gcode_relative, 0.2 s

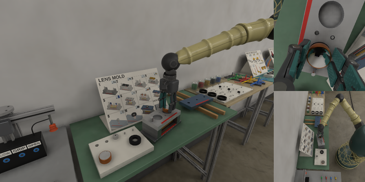R 682 -87 124, 0 0 -100, 99 13 0, 47. Camera 264 410 475, 75 -54 -38, -59 -81 -2

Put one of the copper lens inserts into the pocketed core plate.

G91 G1 X-0.2 Y-0.1 Z-3.9 A0.0 B0.0 C0.0 S34.9
